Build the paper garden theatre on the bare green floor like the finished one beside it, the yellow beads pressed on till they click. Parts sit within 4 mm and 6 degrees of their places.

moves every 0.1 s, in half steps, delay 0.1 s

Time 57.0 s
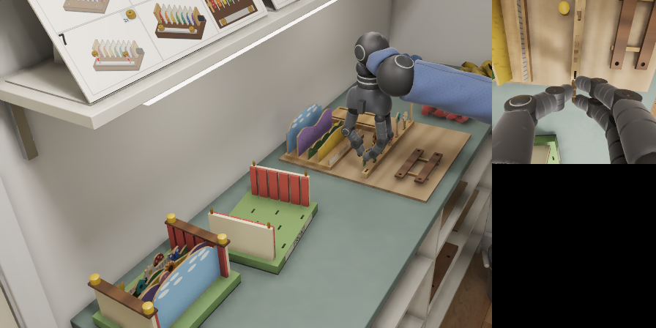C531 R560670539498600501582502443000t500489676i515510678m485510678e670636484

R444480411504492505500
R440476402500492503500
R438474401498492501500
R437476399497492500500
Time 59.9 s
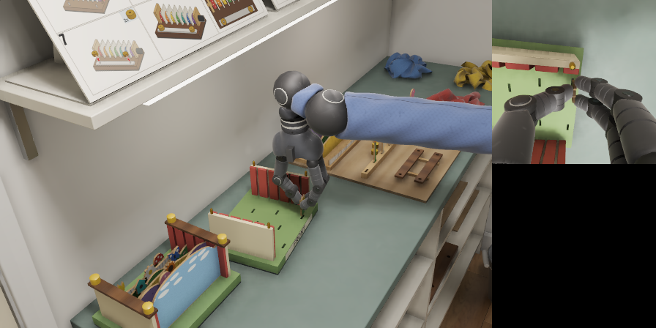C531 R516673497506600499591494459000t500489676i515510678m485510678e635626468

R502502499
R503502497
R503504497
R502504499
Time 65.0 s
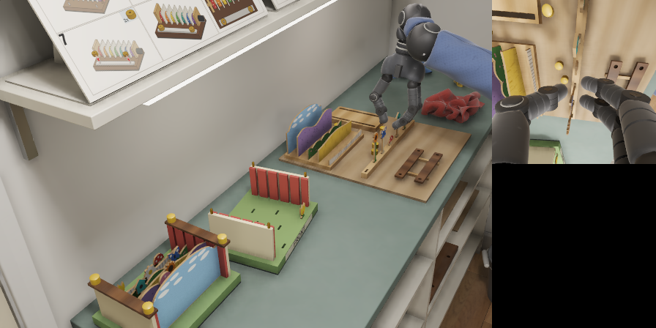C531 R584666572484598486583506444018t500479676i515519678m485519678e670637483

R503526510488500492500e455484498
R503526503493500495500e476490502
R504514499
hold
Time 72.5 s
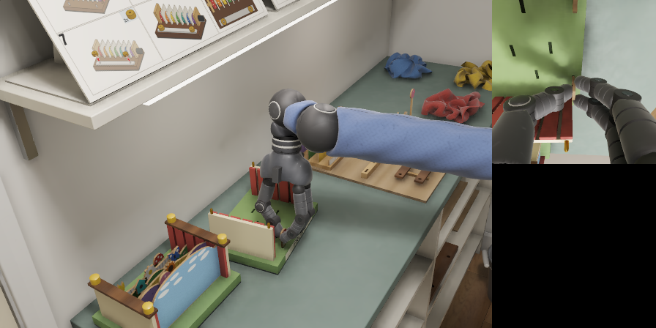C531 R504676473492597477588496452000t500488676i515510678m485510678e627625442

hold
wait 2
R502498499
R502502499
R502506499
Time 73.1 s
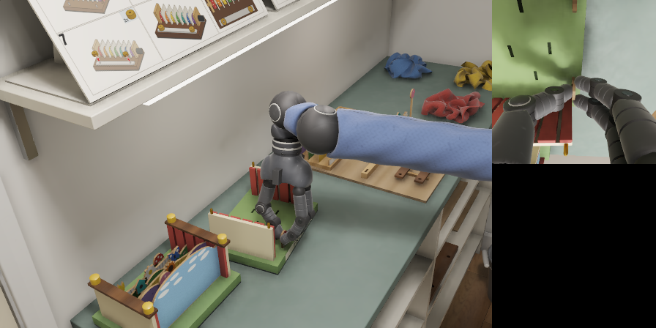C531 R504677473492597477588496452000t500488676i515510678m485510678e627625441

R503508500
R503506497
R503504497
R503502497t500504499i500497499m500496499
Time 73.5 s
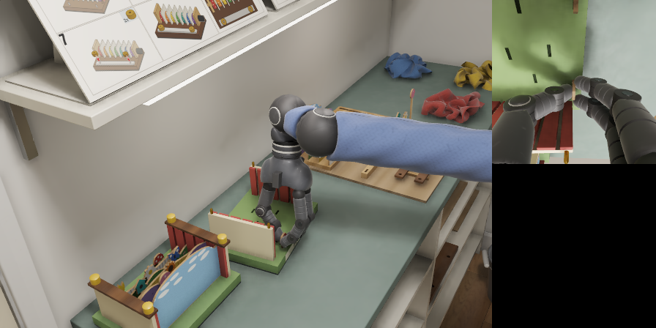C531 R504679473492597477588496452000t500488676i515510678m485510678e627625440

Rt500501500i500499500m500499500
Rt500498500i500502500m500502500
R502496499t500497500i500503500m500503500
Rt500496499i500504499m500504499
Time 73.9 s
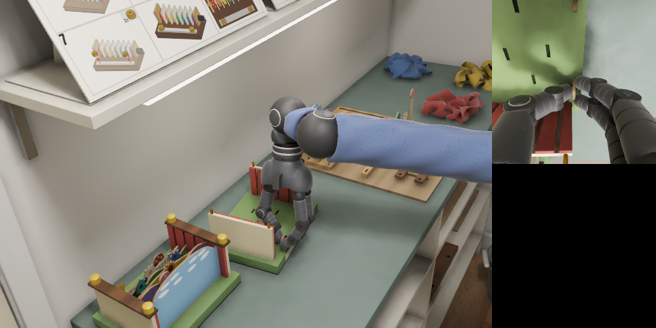C531 R504680473492597477588496452001t500487677i515511678m485511678e627625440

hold
Rt500498500i500504500m500504500
hold
Rt500499501
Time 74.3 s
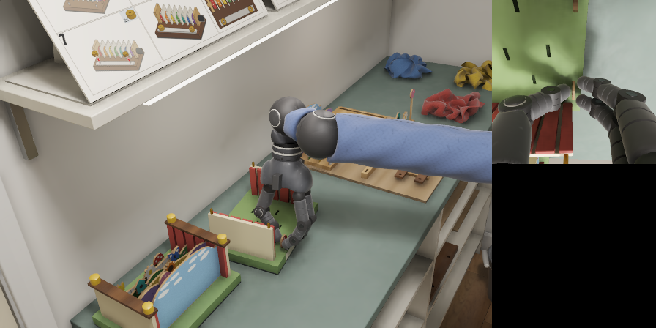C531 R504680473492597477588496452010t500483676i515515678m485515678e627625440

hold
hold
Ri500501500
hold
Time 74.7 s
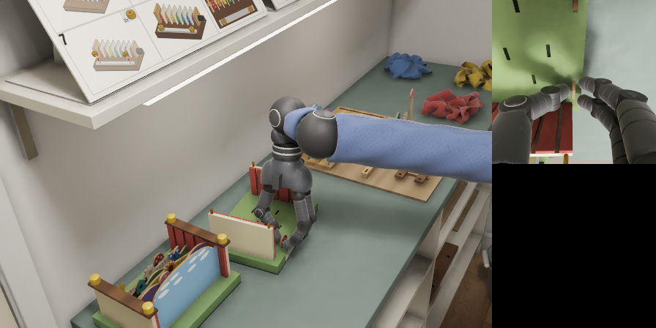C531 R504680473492597477588496452011t500482677i515516678m485516678e627625440

hold
hold
R502478499
R503460500
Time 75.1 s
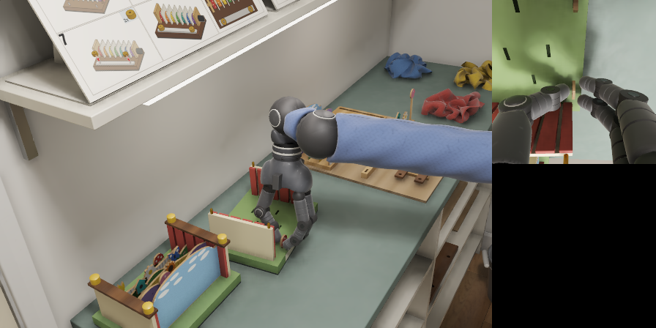C531 R504680473492597477588496452012t500482677i515517678m485516678e627625440

R509448505501494502500
R517450515503488503500t500497500i500503500m500503500
R532458533506474508500
R550468552510458512500
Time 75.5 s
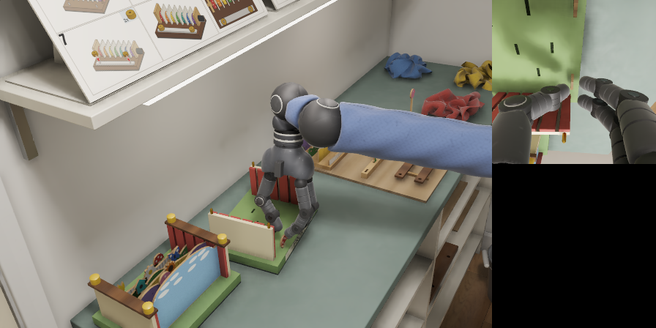C531 R506672474492597478589498455013t500482677i515517678m485517678e628626444

R569476570514444514500
R577476579517436517500
R580476584518432516500
R580476584520430515500
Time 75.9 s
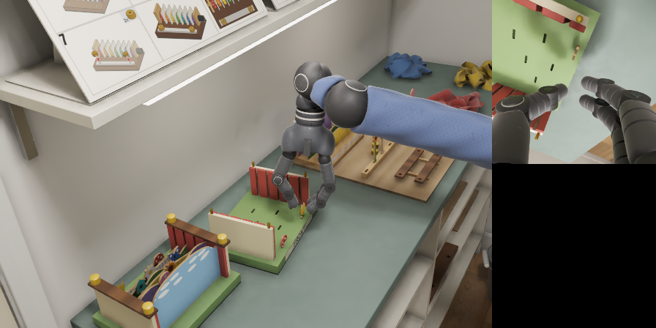C531 R518666488488598484599510492018t500479677i515520678m485519678e640633450

R577474587520430512500
R577476589520428509500e539516510
R574478592522430508500
R575480594522430508500
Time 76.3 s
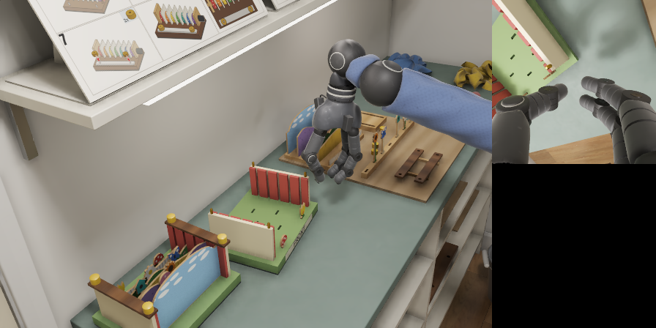C531 R536661509485599492586517549018t500479677i515520678m485519678e653639453

R575480594522430505500
R576480595524430504500
R575480594522430502500
R577478592523430500500
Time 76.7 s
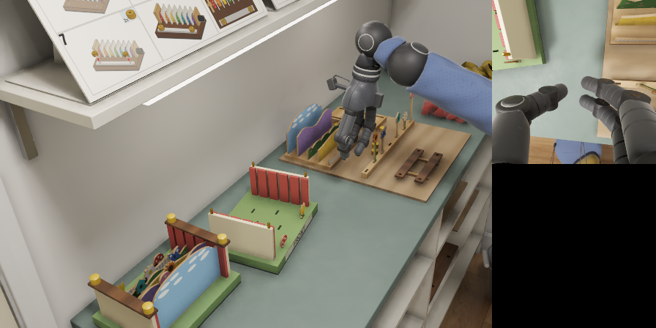C531 R549658527483599499555511583018t500479677i515520678m485519678e658641454

R577478592522428498500
R575480594519428495500e489494519
R574490595522430495500e493494521
R574502595525432496500e507498525
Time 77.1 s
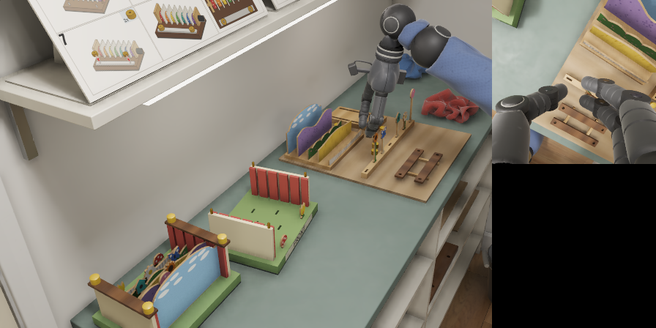C531 R565654547483598504506497600018t500479677i515520678m485519678e658641456

R573514598526430494500e518500532
R569518596525430493500e514498540
R565514594516432487500e493486552
R559504583505436481500e471474567
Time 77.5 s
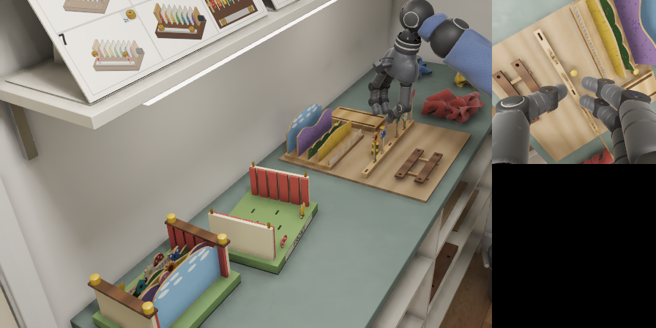C531 R580657567482598512457481588018t500479677i515520678m485519678e660640460

R548496569497444477500
R537498552492454478500
R526508533493470485500
R515516516495484491500
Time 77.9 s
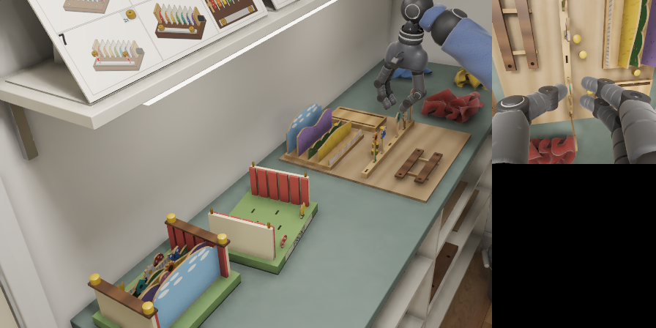C531 R591659583494600505421492561018t500479677i515520678m485519678e652634474

R508512504
hold
hold
hold
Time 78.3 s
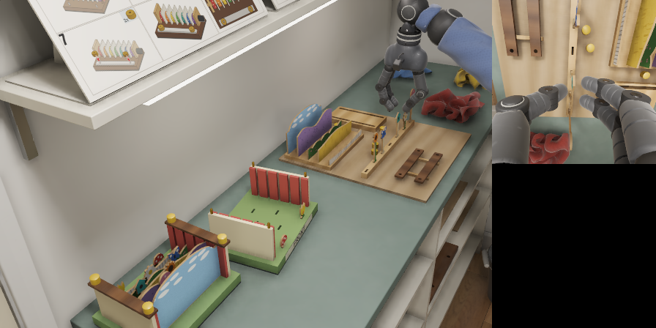C531 R592661585496600503418495558018t500479677i515520678m485519678e653634476

hold
hold
R502506496
R502514493
R502522493
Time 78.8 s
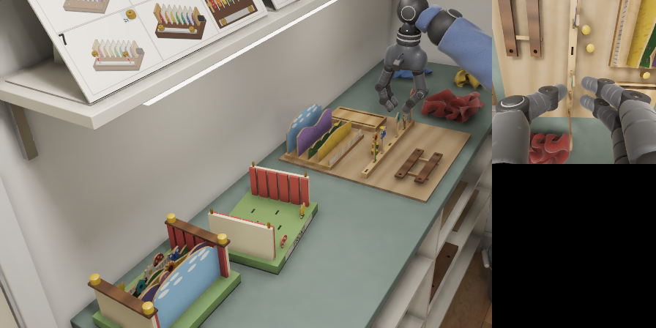C531 R592662585496600503418495558018t500479677i515520678m485519678e654634476

R503522495500500500500
R505520496
R504516499
R503508500
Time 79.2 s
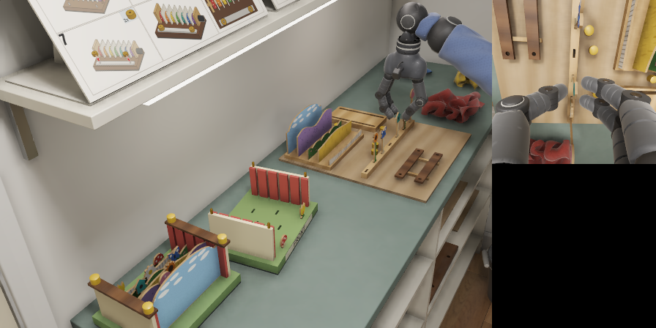C531 R592667584497600503418496558018t500479677i515520678m485519678e656635475

hold
hold
Rt500504500i500496500m500496500
Rt500505500m500495500
Rt500505500i500495500
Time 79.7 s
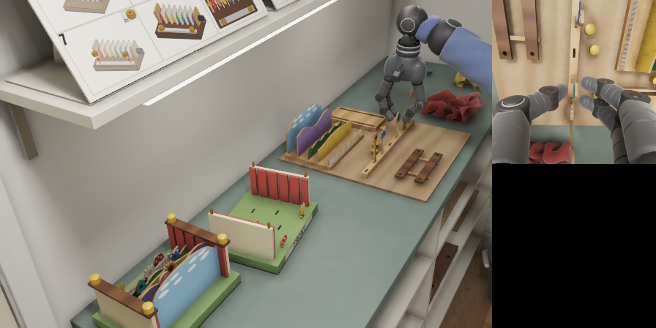C531 R592668584497600503418495558015t500481677i515518678m485518678e657635475

Rt500505500i500495500m500495500
Rt500505500i500495500m500495500
Rt500505500i500495500m500495500
Rt500505500i500495500m500495500
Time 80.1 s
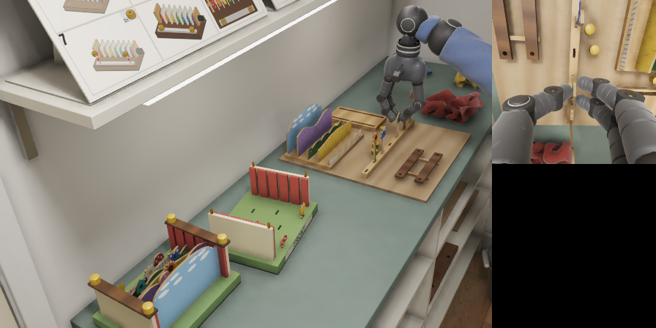C531 R592668584497600503418495558003t500487677i515513678m485512678e657635475

Rt500501500i500499500m500499500
Rt500504498i500497499m500497499
Rt500508496i500495497m500495497
Rt500510495i500493497m500493497
Ri500493497m500493497
Rt500510496i500492497m500492497
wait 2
R502482499
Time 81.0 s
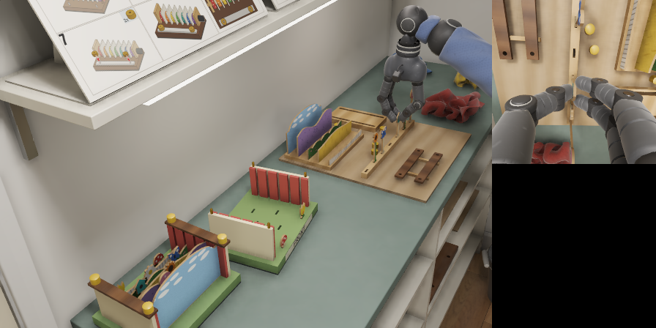C531 R592668584497600503418495558000t500489676i515511678m485510678e657635475

R502468499
R499456496
R495456491503500503500
R477466478510500510500
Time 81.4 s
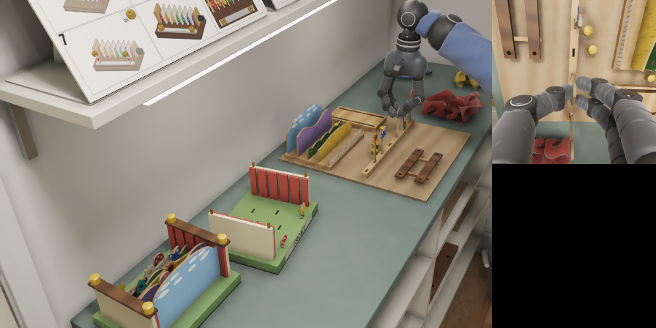C531 R592664584496600503418495558000t500489676i515511678m485510678e655634475

R457480460515498516500
R439486436517496517500
R426482421514496517500e510516448
R422474409507496512500e491508451
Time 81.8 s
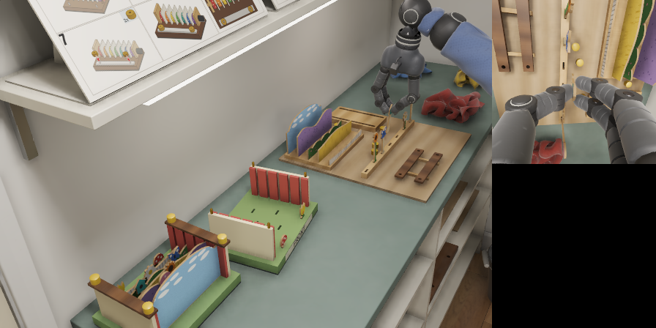C531 R583659576487598512419483556000t500489676i515511678m485510678e656637467

R425468404501496507500e473498457
R429472398498496504500
R430478394497496503500
R432482390498496504500
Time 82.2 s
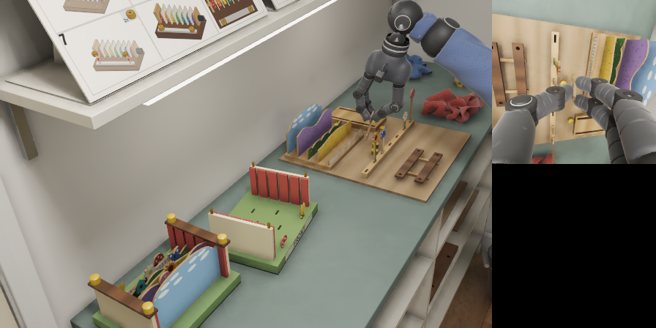C531 R567654557481597515418476553000t500489676i515511678m485510678e654639456

R434486389498496504500
R434488389497496503500
R432486390493496501500
R431488391492494499500e461486464
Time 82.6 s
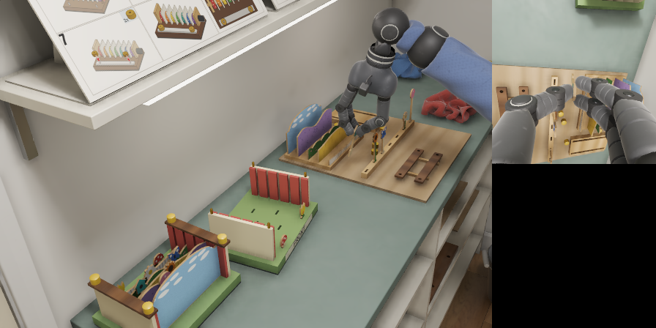C531 R552651534480597513417476551000t500489676i515511678m485510678e653640448

R431490391493494498500e460484466
R426496392494496499500e469488474
R424502402495496504500
R419510421497496503500
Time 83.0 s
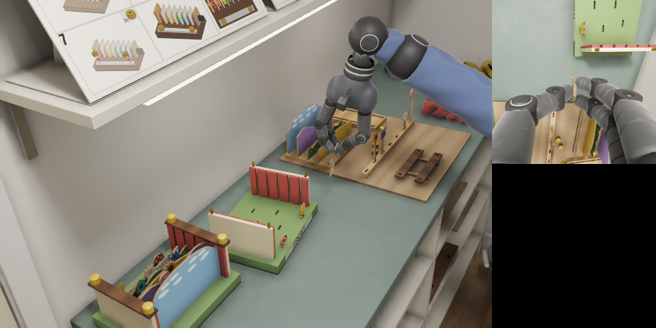C531 R537650512481598509416479549000t500489676i515511678m485510678e647637441

R412514445497496500500
R405516474497496493500
R398518495494494487500
R405520510493494482500
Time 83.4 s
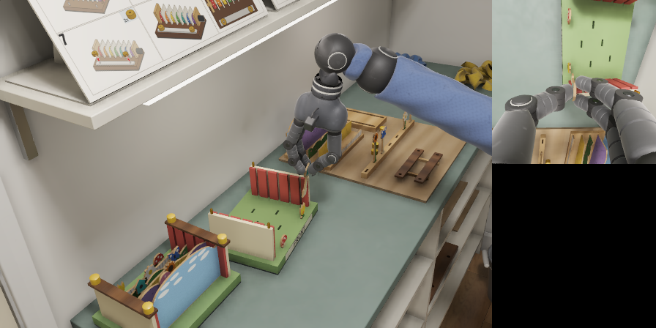C531 R515654499484599506413483547000t500489676i515511678m485510678e634630449

R420522515495496484500
R450524514497498490500
R476524509498500494500
R495514504
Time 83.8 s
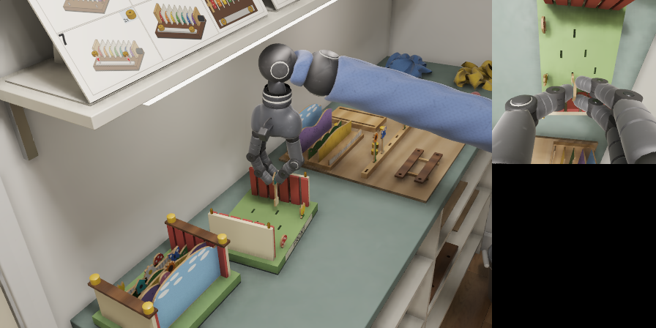C531 R501661502496600502411495545000t500489676i515511678m485510678e622620457

hold
hold
hold
R510502502500500503500
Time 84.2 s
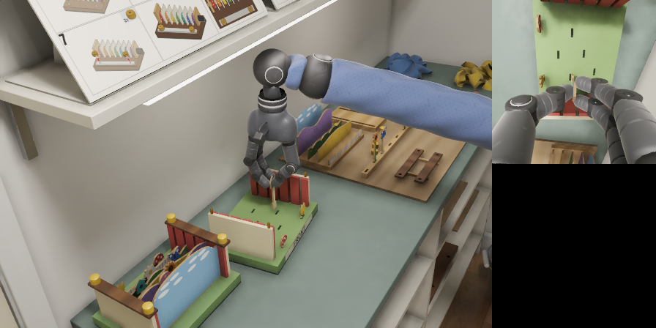C531 R500662502496600502411495545000t500489676i515511678m485510678e622620457

R518506506497500505500
R517506505
R507502502500500503500
R502500499
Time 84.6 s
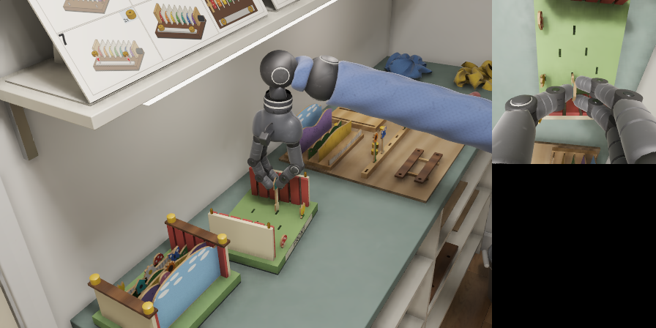C531 R503664503493600500411494546000t500489676i515511678m485510678e624622456

R502502499
R502502499
R502502499
R503504497
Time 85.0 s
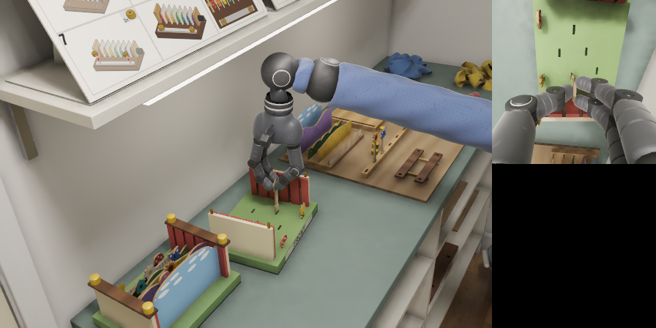C531 R502665503493600501411493545000t500489676i515511678m485510678e625622456

R503504497
hold
hold
hold
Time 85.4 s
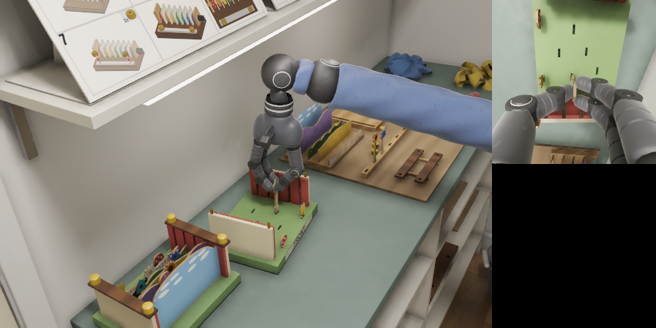C531 R502665503493600501411493545000t500489676i515511678m485510678e625622457

R502498499
R504492499
R504490499
R504492499497500500500
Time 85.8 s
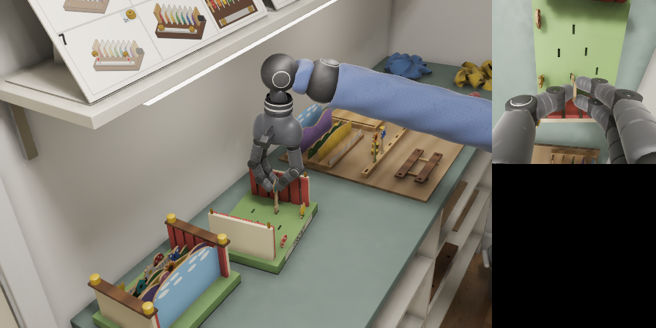C531 R502665503493600501411493545000t500489676i515511678m485510678e625622456

hold
hold
R502496499
R502498499
R502500499
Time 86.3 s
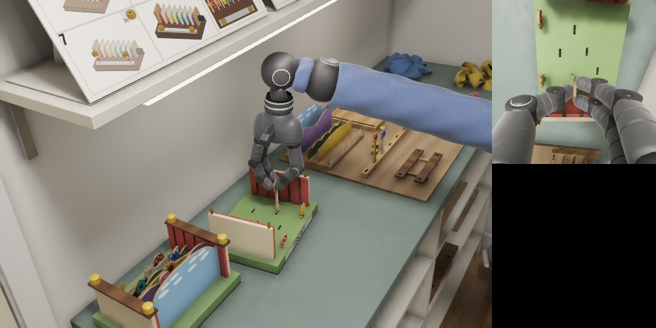C531 R502665503493600500411494546000t500489676i515511678m485510678e624622456

R503504497
R503504497
R503504497
R503500500
